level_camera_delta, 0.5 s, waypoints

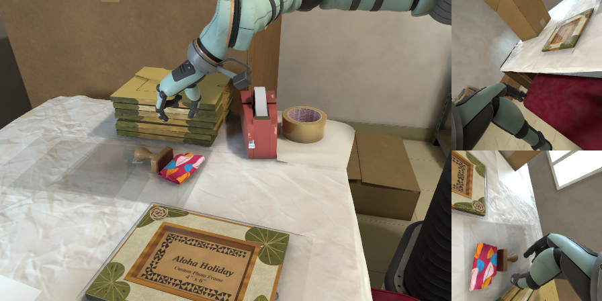R -95 292 598, -8 94 34, -97 1 -25, 23, tips 13 14 104, 13 64 105, 5 37 62. L 395 292 369, 0 100 0, 61 0 80, 81, tips 13 10 103, 18 -89 104, 3 -89 105. Camera 418, -1 53 85, 100 2 0

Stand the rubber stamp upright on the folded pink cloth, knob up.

R445551507531440497504t500498500i500503500m500500501 L500500500
